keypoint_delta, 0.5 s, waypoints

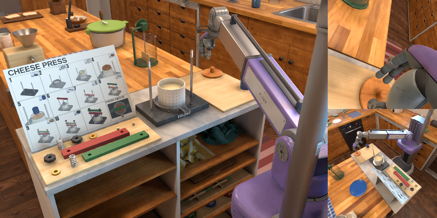R 180 569 1462, 3 100 -9, -27 10 96, 35, tips 15 22 122, 24 73 123, 7 73 123, -8 32 78, -18 33 70. Camera 698, -2 50 86, 100 3 0

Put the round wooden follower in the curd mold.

R545549535488506523497496517t500500500r500500500l501500500
